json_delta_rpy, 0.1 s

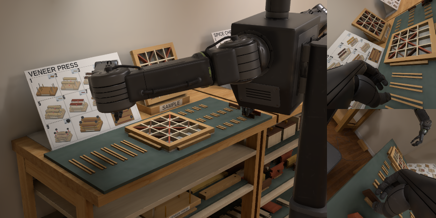R 282 -474 34, 25 4 -97, 26 96 11, 12, tips 13 27 104, 20 52 106, 5 51 105, -8 33 56, -18 33 51. L 519 108 164, 0 0 -100, -49 87 0, 13, tips 13 -27 105, 20 -52 106, 5 -52 105, -8 -34 56, -18 -33 50. Base. Camera -320 1216 705, 48 -80 -35, -86 -51 0

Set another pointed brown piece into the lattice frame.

{}
